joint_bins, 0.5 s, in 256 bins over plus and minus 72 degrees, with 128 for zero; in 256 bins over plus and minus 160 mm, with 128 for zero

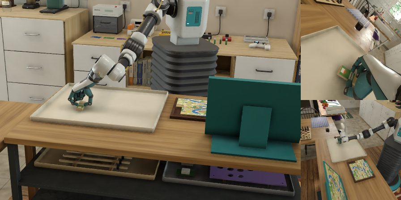R joints 45 37 41 -10 -85 85, 449 -676 14, -1 0 -100, -34 -94 0, 12, tips 18 27 107, 18 65 108, 6 43 66, -9 40 58, -21 39 53. Torso joints 282. Base. Camera 2205 -920 708, -89 29 -35, 30 95 3

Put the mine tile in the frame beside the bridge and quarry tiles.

107 132 175 143 118 106 0 128 128 128 128 128 128 128 129 127 127 129 127 128 129 127 128 128 128 128
